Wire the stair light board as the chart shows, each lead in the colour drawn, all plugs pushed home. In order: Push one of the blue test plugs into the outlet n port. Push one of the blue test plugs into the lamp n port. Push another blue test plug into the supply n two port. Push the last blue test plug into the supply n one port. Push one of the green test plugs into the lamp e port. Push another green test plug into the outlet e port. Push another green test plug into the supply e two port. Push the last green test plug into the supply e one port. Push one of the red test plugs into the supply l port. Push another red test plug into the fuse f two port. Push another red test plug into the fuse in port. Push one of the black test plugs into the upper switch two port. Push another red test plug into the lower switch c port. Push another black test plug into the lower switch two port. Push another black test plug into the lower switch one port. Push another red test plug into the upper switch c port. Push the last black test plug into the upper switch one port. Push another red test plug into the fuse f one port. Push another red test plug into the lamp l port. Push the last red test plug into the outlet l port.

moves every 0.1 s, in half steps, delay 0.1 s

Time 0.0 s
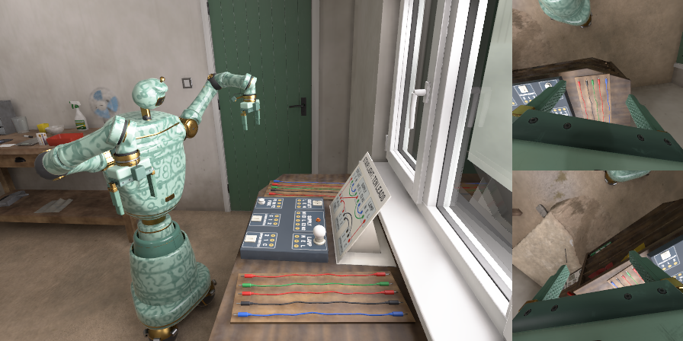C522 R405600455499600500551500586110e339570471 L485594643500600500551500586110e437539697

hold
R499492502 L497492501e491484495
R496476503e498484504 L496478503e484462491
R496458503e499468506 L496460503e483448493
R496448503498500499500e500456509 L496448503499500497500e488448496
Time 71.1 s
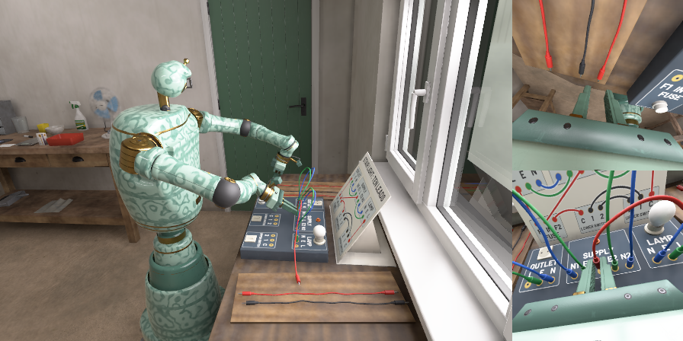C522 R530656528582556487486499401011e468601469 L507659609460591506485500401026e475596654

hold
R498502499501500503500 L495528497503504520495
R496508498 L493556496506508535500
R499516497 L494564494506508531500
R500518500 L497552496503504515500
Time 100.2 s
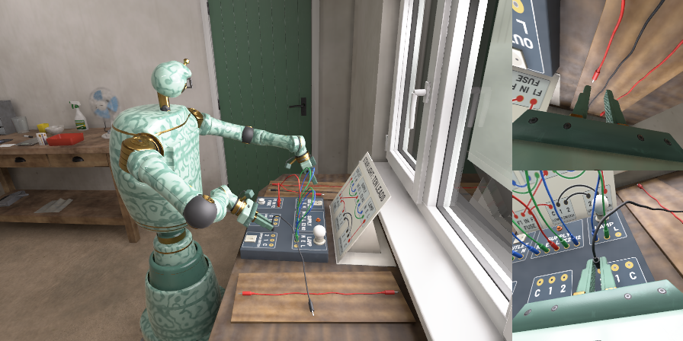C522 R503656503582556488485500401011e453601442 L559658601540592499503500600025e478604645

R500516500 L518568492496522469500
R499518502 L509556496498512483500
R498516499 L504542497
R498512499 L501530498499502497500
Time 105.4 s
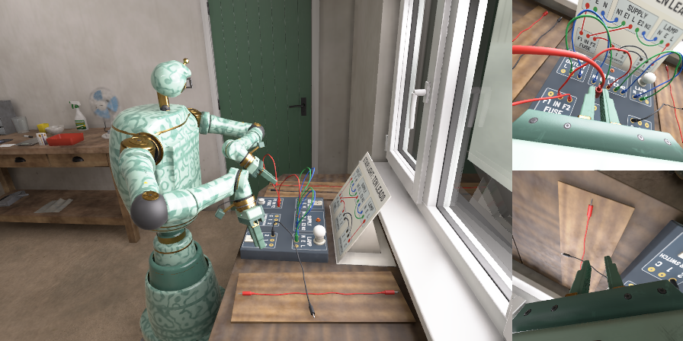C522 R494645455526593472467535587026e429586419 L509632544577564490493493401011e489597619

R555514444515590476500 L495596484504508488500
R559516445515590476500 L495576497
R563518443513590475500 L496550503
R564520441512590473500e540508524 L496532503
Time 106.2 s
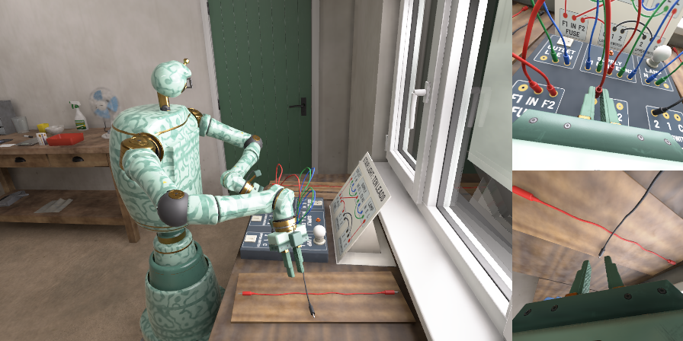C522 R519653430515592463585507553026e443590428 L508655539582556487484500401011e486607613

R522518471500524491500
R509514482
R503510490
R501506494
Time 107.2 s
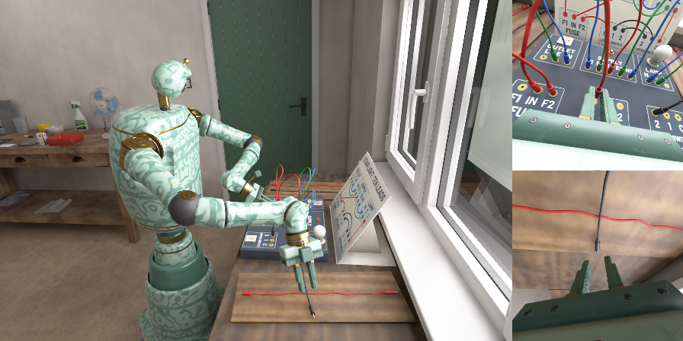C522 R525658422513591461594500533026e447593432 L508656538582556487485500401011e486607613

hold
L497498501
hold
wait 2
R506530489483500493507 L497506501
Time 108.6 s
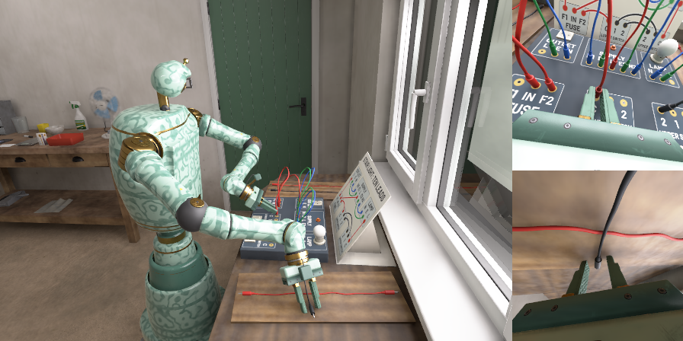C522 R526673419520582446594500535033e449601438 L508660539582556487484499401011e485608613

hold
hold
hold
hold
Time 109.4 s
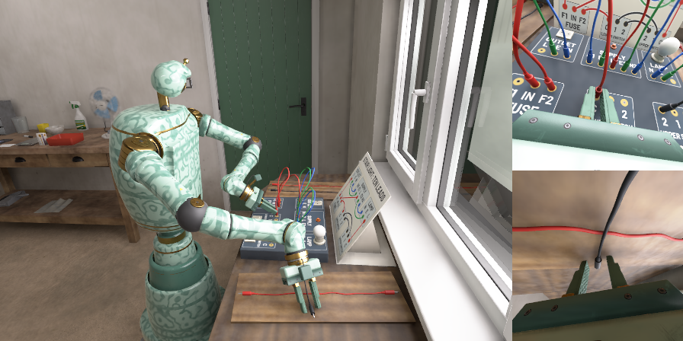C522 R526673419520582446594501535031e449602438 L508660539581557487484500401011e485609612

L500524500500500504500
L499522502
L497516501
hold
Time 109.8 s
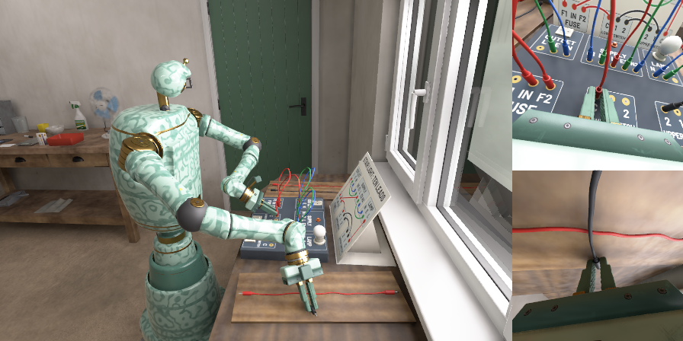C522 R527673419520582446594500535011e450602438 L508662539582556487484499401011e485609612

hold
hold
hold
R503500499
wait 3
R500470500 L497508501
R497436501499498502500 L497502501502500505510
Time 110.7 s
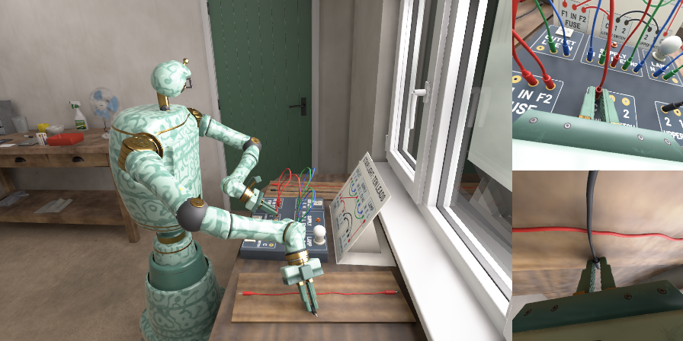C522 R527673419520582446594500535011e450602438 L508662539582556487485499401011e485610612

R492406514497482510500e484452462 L497500501500500504508
R487394532493464517500e480448462
R484404551486442526500e482454470
R485424567479424534500e488462480 L497494501502500501500
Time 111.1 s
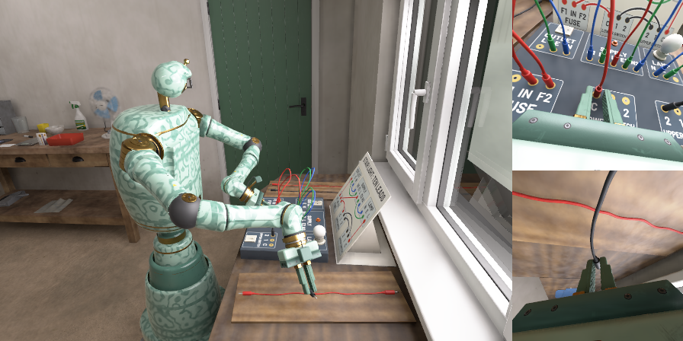C522 R526657422523582447588506547011e446594431 L508662539580558487485499401019e485610613

R485442574476416540500 L480478503502502508500
R486448577475414539500 L460458510502502517500
R485452578473414538500 L445448539505500532500e509478539
R482456579471414537500 L439450567508498545507e510462562
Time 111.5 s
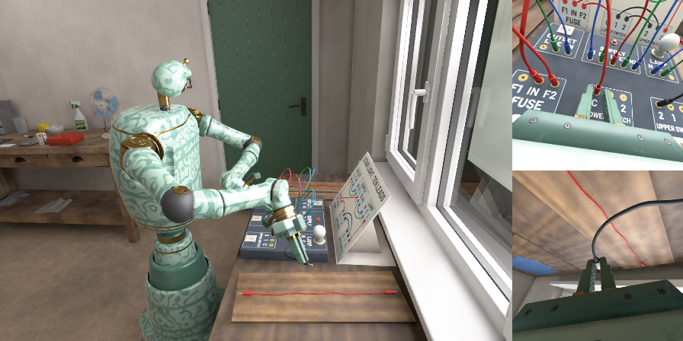C522 R523643437532580450545534583011e444587428 L504658540577563487484499401019e485608614

R484460580469412536500 L447460594508498552500
R481464581469414533500 L462470609508500552500
R479468584465414531500 L478480617509500550500
R478468583463414530500 L489488621509498550500
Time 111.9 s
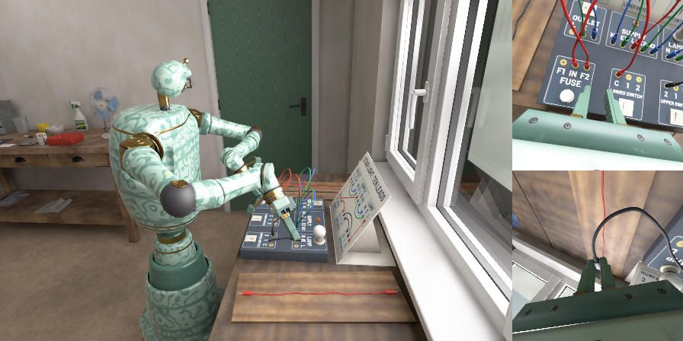C522 R519634455543579456473557577011e446582428 L493649560548587492484499401026e484596639

R473474583462416529500 L498498622508498548500
R471476584461416527500e521480516 L506506619506498544500
R467478587460416524500e523478517 L516510618505500546500
R465478586458416523500 L524512615506500548500
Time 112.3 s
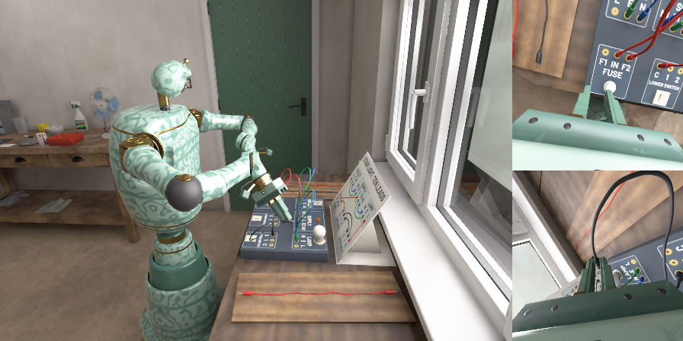C522 R514628473552578464426562527011e450578431 L494649585517598497485500401026e472589661

R462480587455418521500 L537514609507500549500
R464482587454418518500 L549516599509500550500
R469486590453418516500 L557520592507500549500
R477492592452418513500 L556522582508500545500
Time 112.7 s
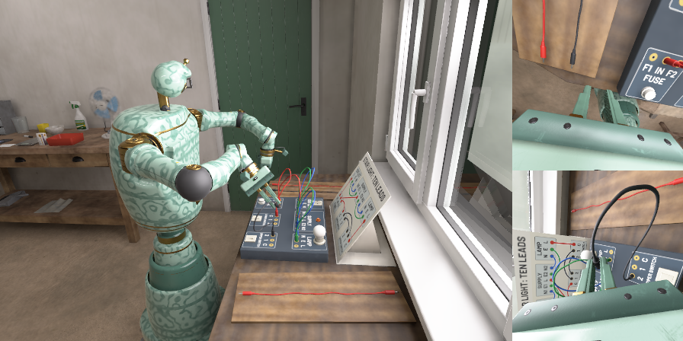C522 R507624489559576471420551469011e455576436 L501652605486599502485500401026e469586664

R491502597449420506500 L545522560505500532500
R502518601445422500500 L529522538505500521500
R509546601444430490500 L509520521503500511500
R511568594450438482500 L496516507
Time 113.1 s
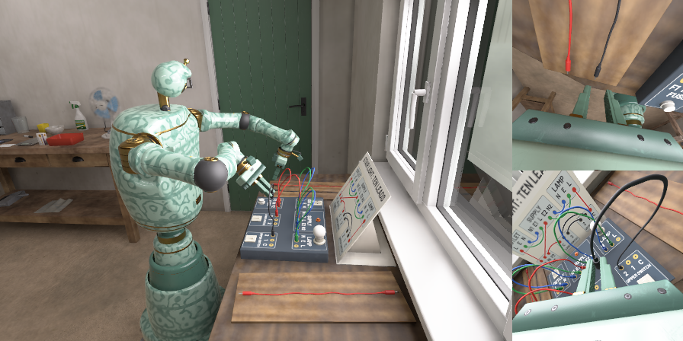C522 R505625509568570481452523415011e464576448 L510657618461592504486499401026e475588658

R506592569464456483500 L491510500
R502606538480476487500 L492504498
R500596513491490491500
R496574503 L498500499
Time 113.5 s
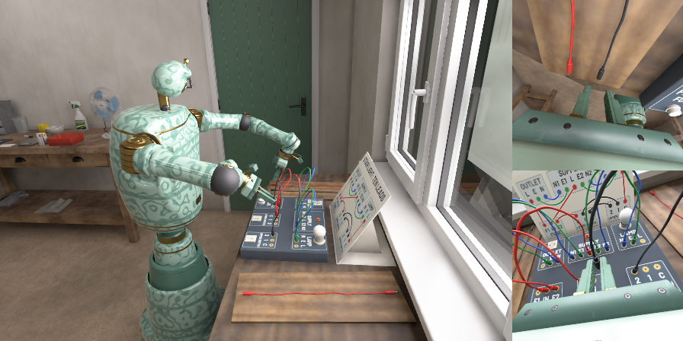C522 R507643524580558487484500401011e469589463 L509659619460591505486499401026e475589657

R496550498
R499532497
R499518497500500500500
R498510499
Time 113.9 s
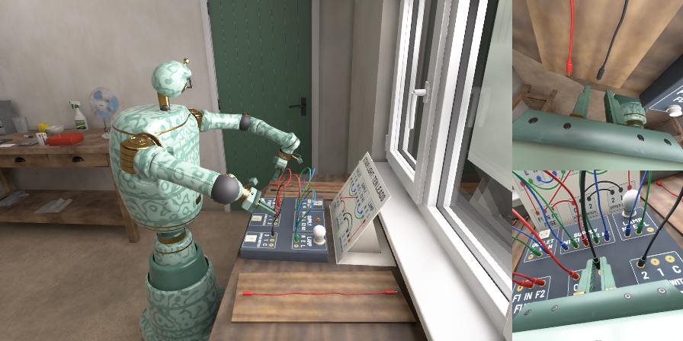C522 R507655524582556487485499401011e468596465 L509659619460591505486500401026e475589658

hold
hold
hold
hold
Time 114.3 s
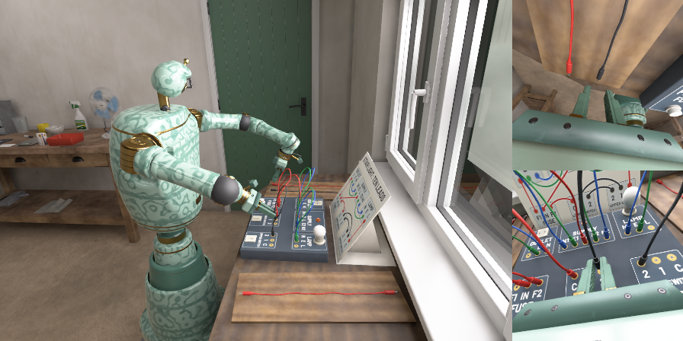C522 R506656524582556487485499401011e468597465 L509659619460591505486500401026e475589658

hold
hold
R497498501
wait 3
R500506500 L496528500504508518500
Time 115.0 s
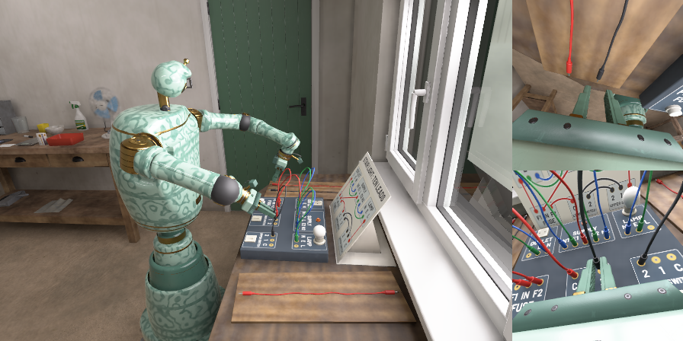C522 R506656524582556487485499401011e468597465 L509659619460591505486500401026e475589658

R500512500 L494556499506512535500
R501520498 L495564497506510531500
R501518498 L498552499504504514500
R497514501e502502505 L497536501501502503500
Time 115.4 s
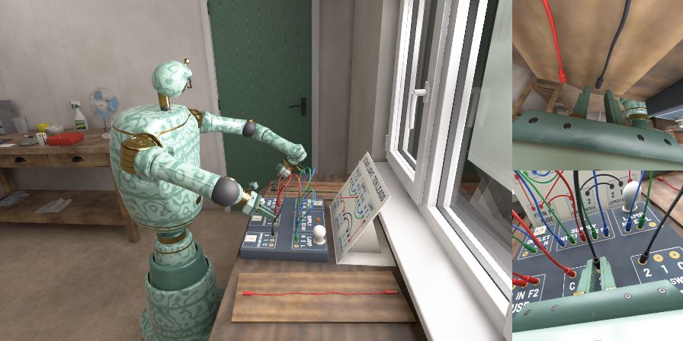C522 R507659524582556487485499401011e468598466 L508670619444582511480500402026e480595647

R497510501 L498524499
L500514500
hold
L500506500500500500500
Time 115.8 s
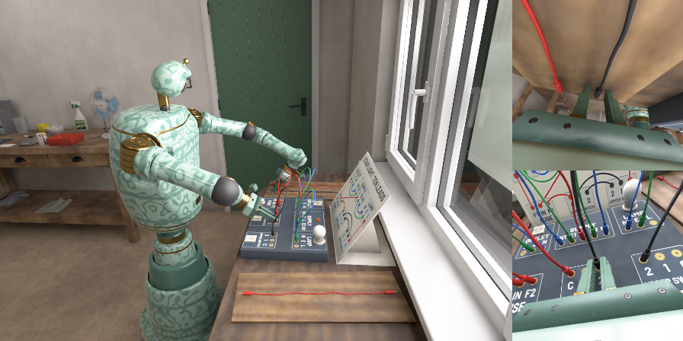C522 R507660524582555487485499401011e468598467 L508674619444582512479500402025e481599644

hold
hold
R497514501 L500502500498500499489
R498524499 L500500500498500499474
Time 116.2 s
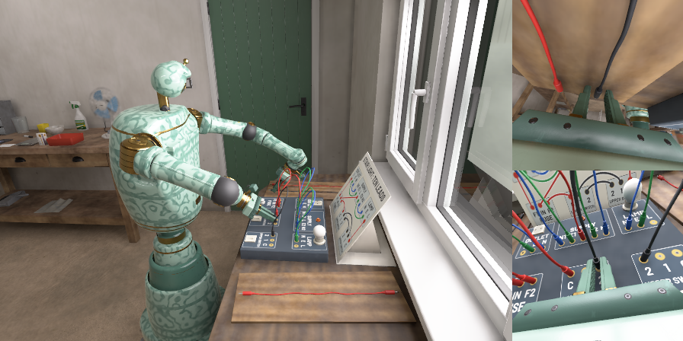C522 R507661524582555487485499401011e468598467 L508674619443582512479500402024e481599643

R498524499
R500522500
hold
R498516499
L502498501
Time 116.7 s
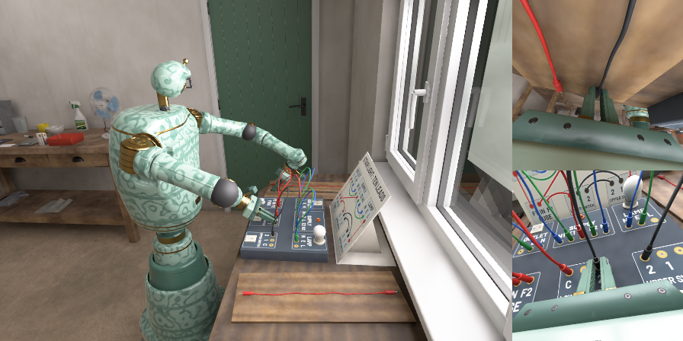C522 R507662524583554487485499401011e468600467 L508674619444582511479500402010e481599644

hold
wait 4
L503502499
hold
L503500499
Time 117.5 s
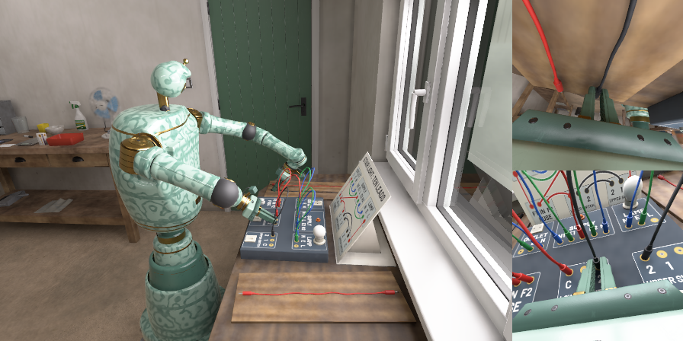C522 R507662524583554487485499401011e468600467 L508673619444582511480500402010e481599644

hold
hold
R500508500 L497472501
R498502499501500507510 L493440501
R498500499502500505508 L480408503500500496500
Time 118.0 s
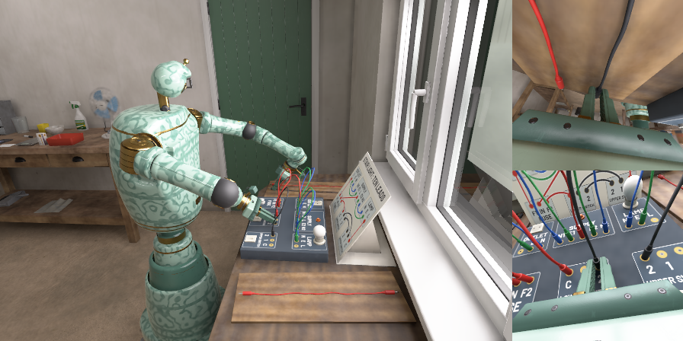C522 R507662524583555487485499401011e468600467 L508670619444582511479500402010e481598645

R500498500 L463394505499500493500
L442392510498500492500
R495494502 L424406511498500492500
R476476503501500510500 L403430516499500497500
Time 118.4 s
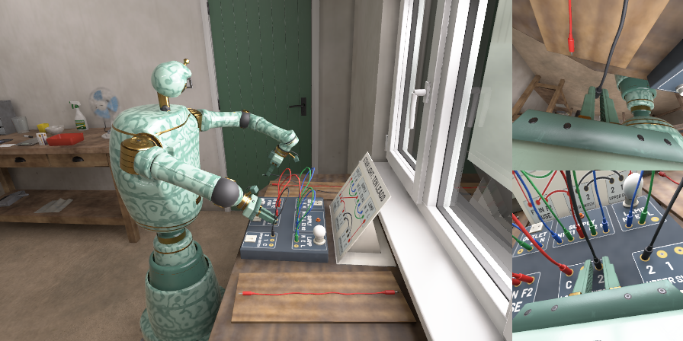C522 R506662524582556487485499401019e468599467 L498647621451586511479500402010e472583662

R453458499502500522500 L385454520501500507500
R431450476507500542500e496446448 L374470523503500515500
R418450446510500562507e484422416 L370478523504500518500
R418458417509500571500e460418385 L370484523504500522500
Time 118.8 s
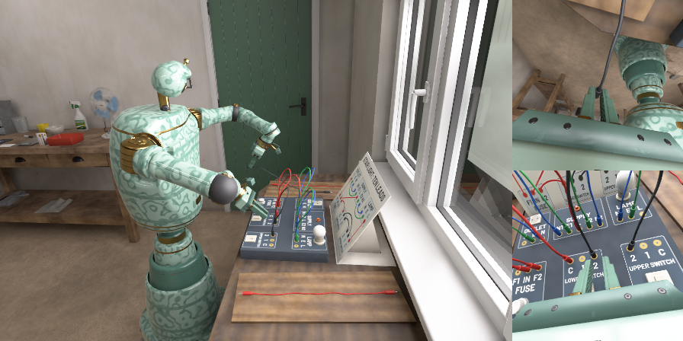C522 R496654521568573490485500401019e467594461 L476640624447584512479500402010e462579672

R424468400509500571500e434432374 L370490521505500525500
R440480388510500562500 L382492521506500523500
R455492380509500550500 L405494512504498518500
R469502376507500538500 L469490477500494500500
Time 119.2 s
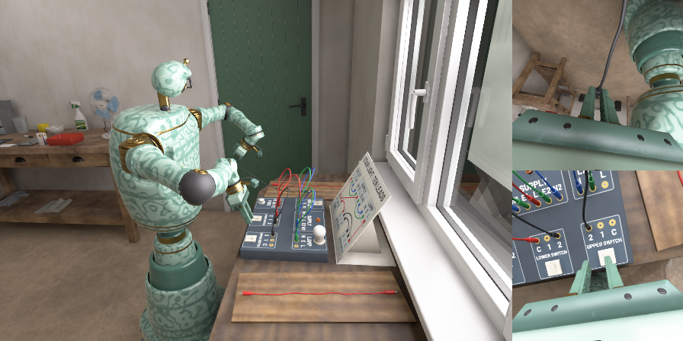C522 R482648500528596496486500401026e455580437 L452638629435575514479500402010e450578679

R477510374504502531500 L536488438497490480500
R485514372503502533500 L576488409495492468500
R494516372505500537500 L585490398493494462500e578496451
R504514375506500540500 L582492390492496459500e584492441
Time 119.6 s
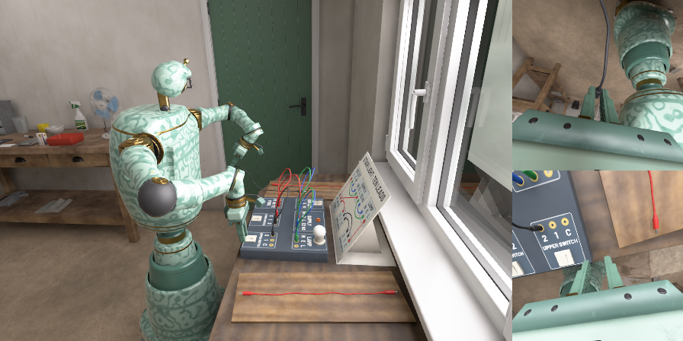C522 R477650475504600499485500401026e434578420 L459636615446584509484501401010e455578676

R512516377504500543500 L581494387492498459500
R520518379506500544500 L578498385493500458500
R522520387507500542500 L575498382491500457500
R517522409504500534500 L569498380491500454500
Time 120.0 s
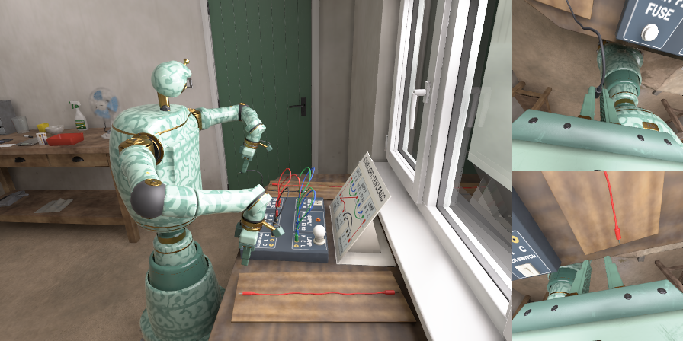C522 R480654449474597505485501401026e431578418 L475635592472596505485501401010e473577662

R511522438500500525500 L564498378492500452500
R502520467498498512500 L553502372490500447500
R494518490 L540504367490500442500
R491512500 L526506367489500440500
